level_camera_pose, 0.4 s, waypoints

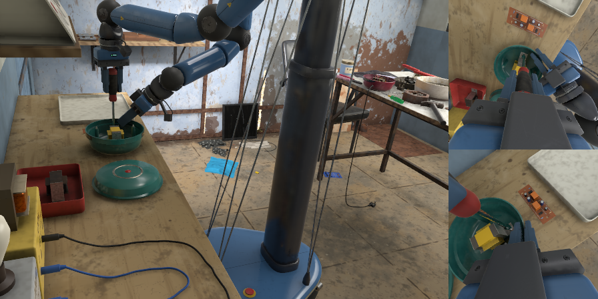R -299 492 1256, -71 70 2, 6 3 100, 10. L -321 370 1216, 0 100 0, 85 1 53, 30. Base. Camera 1350, 3 41 91, 100 -8 0
R425623564429570502506503600010 L420592554500600500585501553030 B500500500

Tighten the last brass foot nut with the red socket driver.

R425623564429570503506502600000 L420593554500600500592500462000
